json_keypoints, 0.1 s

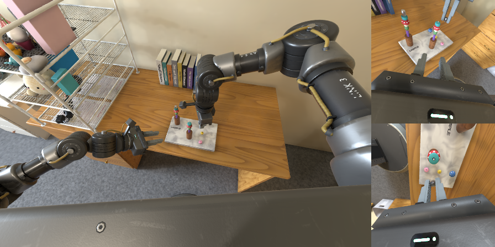R 480 -99 898, 0 0 -100, 100 10 0, 13. L 420 99 906, 36 -76 -53, -90 -43 0, 32. Camera 120 -4 1469, 54 -3 -84, -6 -100 0
{"right": {"points": [480.1, -98.7, 1017.8, 464.0, -100.4, 897.8, 496.8, -97.1, 897.9]}, "left": {"points": [376.3, 190.4, 969.6, 396.7, 87.4, 905.9, 443.4, 109.8, 905.8]}}

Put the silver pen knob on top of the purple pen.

{"right": {"points": [479.4, -79.6, 1038.8, 466.6, -85.2, 918.8, 492.6, -74.1, 918.8]}, "left": {"points": [376.2, 190.6, 969.6, 396.6, 87.6, 906.0, 443.3, 110.0, 905.8]}}
